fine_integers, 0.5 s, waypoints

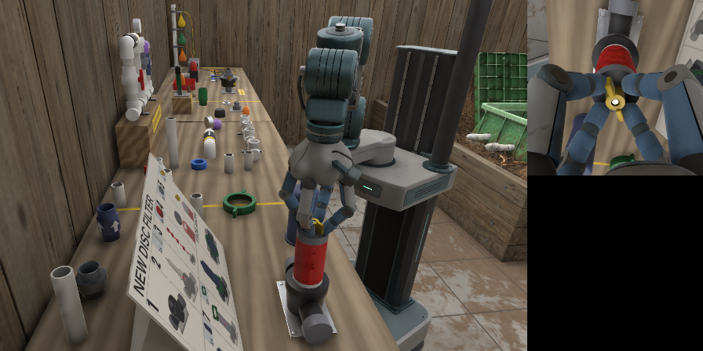R 581 284 207, 0 0 -100, 45 -89 0, 27, tips 0 -23 157, 23 0 157, 0 23 157, -22 0 157. Base. Camera 990 676 558, -54 -73 -43, -81 58 4
58060,28381,20669,30542,7330,-74,2685,0,-2283,15684,2282,0,15719,0,2303,15659,-2227,0,15680,0,0,0

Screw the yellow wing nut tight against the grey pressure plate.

58237,28449,20741,30650,6961,-36,3341,0,-2670,15764,2650,0,15745,0,2708,15739,-2632,0,15751,-9,0,4
